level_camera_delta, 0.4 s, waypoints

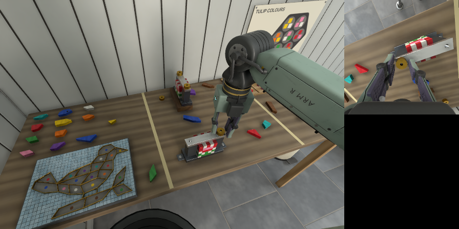R 155 380 316, 0 100 0, -100 0 7, 32. Base. Camera 486, 0 71 71, 100 0 0

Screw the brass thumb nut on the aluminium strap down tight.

R500500500501395500500 B500500500
